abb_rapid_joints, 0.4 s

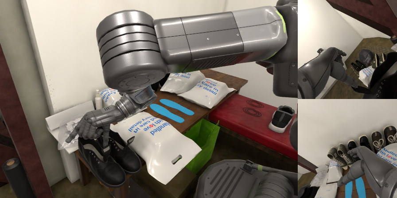R joints 33 44 -15 121 -131 46 -104, 569 -158 332, 27 85 -45, 95 -30 0, 96, tips 15 -12 123, 21 106 124, 4 106 125, -13 107 122, -28 104 102. L joints 100 61 -126 108 25 -101 132, 467 498 164, 2 49 -87, -36 -81 -46, 71, tips 15 12 123, 15 -104 124, 6 -44 75, -10 -40 66, -21 -39 60. Torso joints 108. Camera 55 689 558, 58 -65 -49, -73 -69 5
T_ROB_R: MoveAbsJ [32.5,43.9,-15.4,120.6,-130.9,46.1,-103.7], vmax, fine, tool0;
T_ROB_R: g_MoveTo 96.0;
T_ROB_R: Set_thumb [14.9,-12.0,123.1];
T_ROB_R: Set_index [21.1,105.6,124.2];
T_ROB_R: Set_middle [3.9,106.3,125.3];
T_ROB_R: Set_ring [-12.6,106.7,121.6];
T_ROB_R: Set_little [-28.1,104.3,102.2];
T_ROB_L: MoveAbsJ [99.7,61.3,-126.4,108.2,24.7,-101.4,132.4], vmax, fine, tool0;
T_ROB_L: g_MoveTo 71.0;
T_ROB_L: Set_thumb [15.4,12.3,123.0];
T_ROB_L: Set_index [15.3,-103.7,124.4];
T_ROB_L: Set_middle [6.0,-43.6,74.7];
T_ROB_L: Set_ring [-9.7,-40.3,66.4];
T_ROB_L: Set_little [-21.1,-38.6,60.0];
Set_torso [108.3];

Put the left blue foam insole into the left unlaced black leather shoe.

T_ROB_R: MoveAbsJ [32.6,43.8,-15.5,120.4,-130.9,46.2,-103.7], vmax, fine, tool0;
T_ROB_L: MoveAbsJ [97.9,72.7,-121.8,118.4,9.9,-95.2,129.4], vmax, fine, tool0;
T_ROB_L: Set_thumb [15.0,11.9,123.1];
T_ROB_L: Set_index [16.1,-105.7,124.2];
T_ROB_L: Set_middle [6.0,-43.6,74.6];
T_ROB_L: Set_ring [-9.6,-40.6,66.4];
T_ROB_L: Set_little [-20.6,-38.6,60.0];
